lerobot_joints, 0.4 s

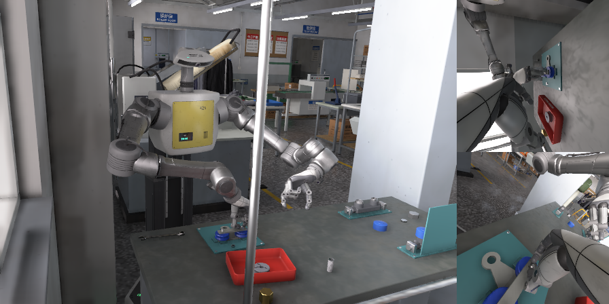R joints 64 47 -76 109 86 -46 -22, 569 -43 48, 0 -1 -100, -1 100 -1, 5, tips 17 35 122, 19 67 124, 7 47 78, -11 43 70. L joints 43 38 -25 93 99 -71 -109, 698 103 153, 56 -53 -64, 66 75 -4, 43, tips 12 -10 134, 16 -91 135, 7 -47 80, -11 -43 71. Torso joints 775. Camera 1575 -855 678, -78 57 -25, 58 81 4
{"right_j1.pos": 63.7, "right_j2.pos": 46.8, "right_j3.pos": -75.8, "right_j4.pos": 108.5, "right_j5.pos": 85.7, "right_j6.pos": -46.2, "right_j7.pos": -22.2, "right_grip.pos": 5, "right_thumb_x.pos": 17.2, "right_thumb_y.pos": 35.4, "right_thumb_z.pos": 122.2, "right_index_x.pos": 18.6, "right_index_y.pos": 66.8, "right_index_z.pos": 124.2, "right_middle_x.pos": 6.6, "right_middle_y.pos": 46.9, "right_middle_z.pos": 78.0, "right_ring_x.pos": -10.6, "right_ring_y.pos": 43.2, "right_ring_z.pos": 70.4, "left_j1.pos": 43.2, "left_j2.pos": 37.6, "left_j3.pos": -24.7, "left_j4.pos": 93.0, "left_j5.pos": 99.1, "left_j6.pos": -71.2, "left_j7.pos": -108.8, "left_grip.pos": 42, "left_thumb_x.pos": 11.9, "left_thumb_y.pos": -9.9, "left_thumb_z.pos": 133.9, "left_index_x.pos": 16.4, "left_index_y.pos": -91.4, "left_index_z.pos": 135.4, "left_middle_x.pos": 6.9, "left_middle_y.pos": -47.2, "left_middle_z.pos": 80.1, "left_ring_x.pos": -10.7, "left_ring_y.pos": -43.1, "left_ring_z.pos": 70.9, "t1.pos": 774.6}

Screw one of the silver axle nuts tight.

{"right_j1.pos": 65.3, "right_j2.pos": 44.2, "right_j3.pos": -73.7, "right_j4.pos": 102.4, "right_j5.pos": 99.7, "right_j6.pos": -53.1, "right_j7.pos": -44.0, "right_grip.pos": 5, "right_thumb_x.pos": 17.7, "right_thumb_y.pos": 35.8, "right_thumb_z.pos": 122.2, "right_index_x.pos": 18.6, "right_index_y.pos": 66.2, "right_index_z.pos": 124.1, "right_middle_x.pos": 6.6, "right_middle_y.pos": 47.1, "right_middle_z.pos": 79.4, "right_ring_x.pos": -10.6, "right_ring_y.pos": 43.1, "right_ring_z.pos": 70.8, "left_j1.pos": 43.1, "left_j2.pos": 37.6, "left_j3.pos": -24.7, "left_j4.pos": 93.1, "left_j5.pos": 99.2, "left_j6.pos": -71.2, "left_j7.pos": -108.8, "left_grip.pos": 42, "left_thumb_x.pos": 12.1, "left_thumb_y.pos": -9.2, "left_thumb_z.pos": 133.5, "left_index_x.pos": 16.4, "left_index_y.pos": -91.9, "left_index_z.pos": 135.3, "left_middle_x.pos": 6.9, "left_middle_y.pos": -47.2, "left_middle_z.pos": 80.2, "left_ring_x.pos": -10.6, "left_ring_y.pos": -43.3, "left_ring_z.pos": 70.6, "t1.pos": 774.6}
